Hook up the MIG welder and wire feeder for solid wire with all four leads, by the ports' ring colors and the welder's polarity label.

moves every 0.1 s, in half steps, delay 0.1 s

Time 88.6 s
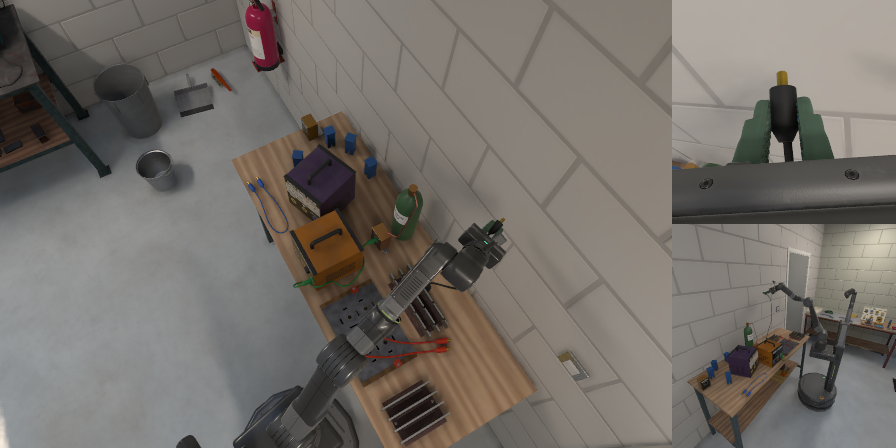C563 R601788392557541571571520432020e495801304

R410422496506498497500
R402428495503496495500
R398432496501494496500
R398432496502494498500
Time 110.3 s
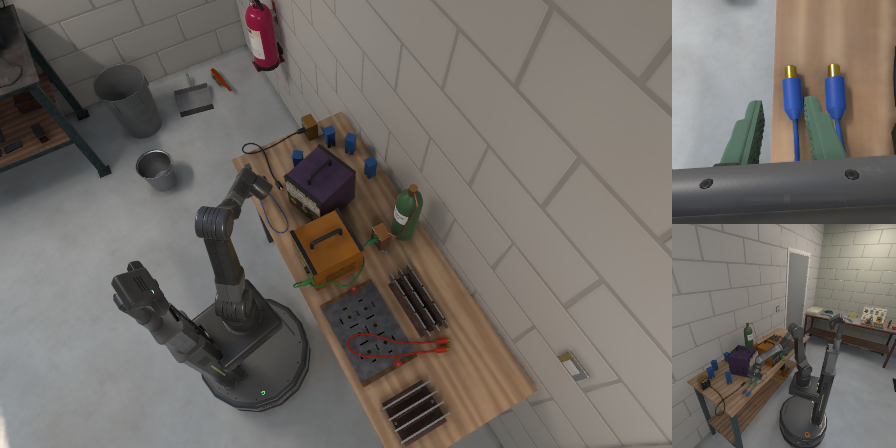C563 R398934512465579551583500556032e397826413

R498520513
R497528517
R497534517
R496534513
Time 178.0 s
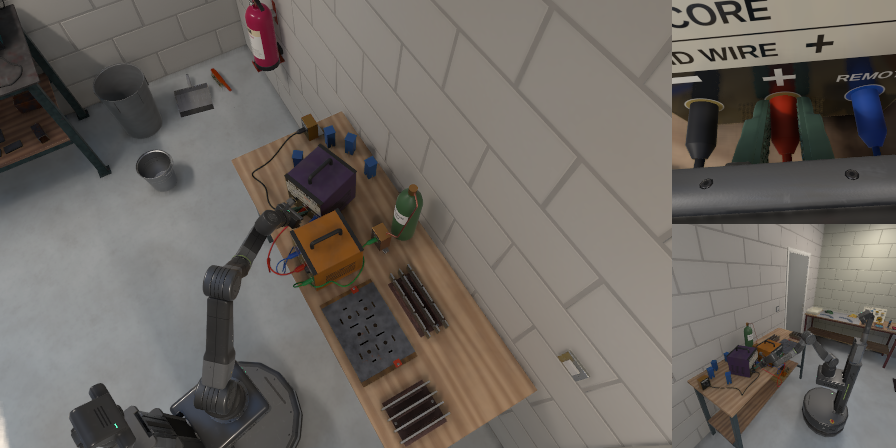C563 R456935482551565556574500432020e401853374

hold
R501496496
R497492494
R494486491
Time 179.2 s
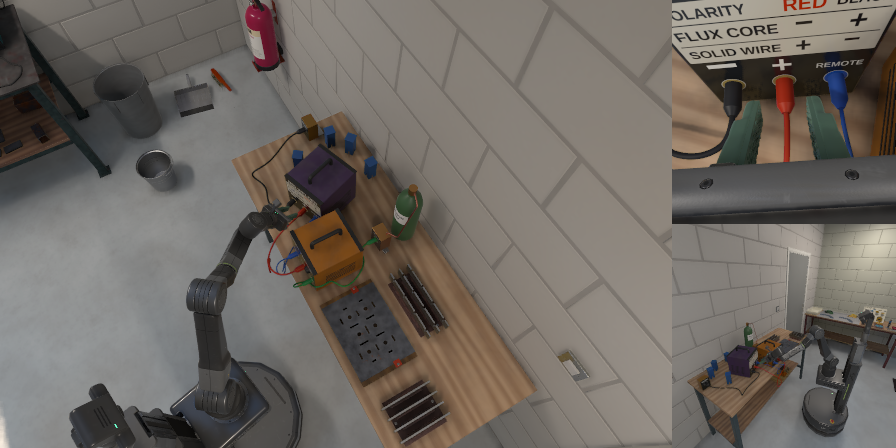C563 R445914470551565557574500433035e394840358

R479462475
R487474484
R494486491
hold
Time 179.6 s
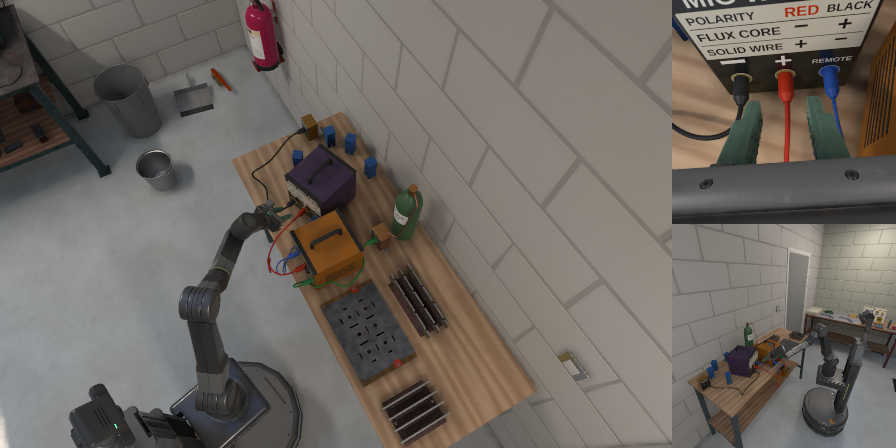C563 R441907466551565556574500433035e391835351

hold
hold
R499498496
hold
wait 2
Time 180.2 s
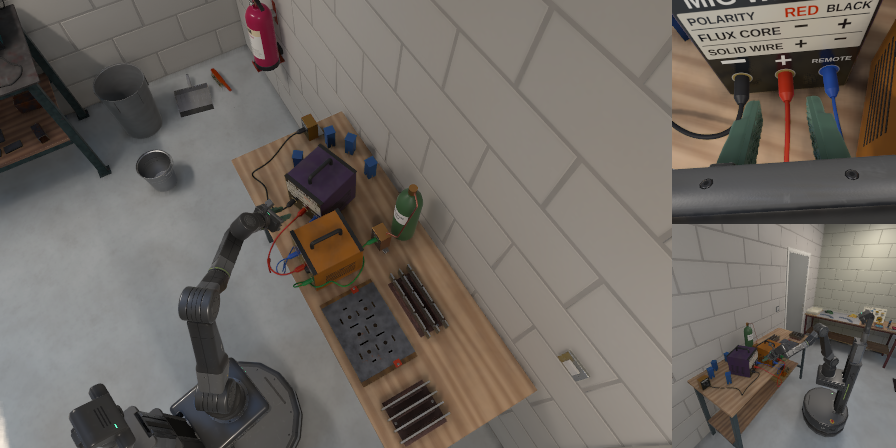C563 R441907466551565556574500432035e391835351

hold
hold
hold
hold
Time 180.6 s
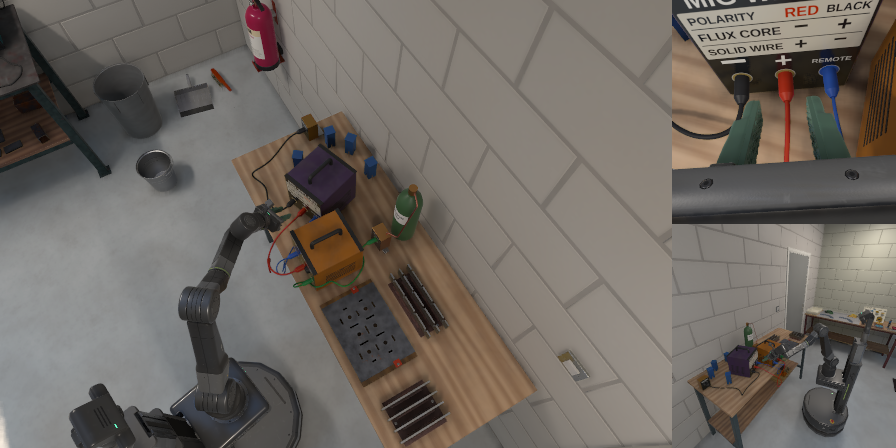C563 R441907466551565556574500432035e391835351

hold
hold
hold
hold
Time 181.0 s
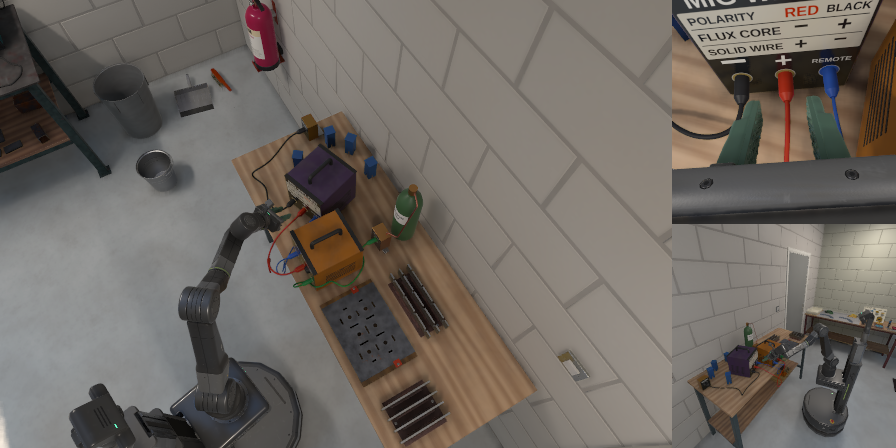C563 R441907466551565556574500432035e391835351

done
